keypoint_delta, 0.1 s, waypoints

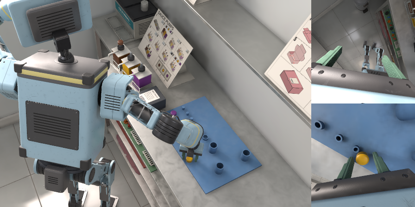R 192 1553 966, 0 100 0, 97 0 -23, 52. L -561 1171 1469, 0 100 0, 97 0 -22, 110. Base. Camera 1578, 1 76 65, 100 -1 0

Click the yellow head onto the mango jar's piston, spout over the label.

R499500500551500487450500511 L499499501501500500501501499 B500500500
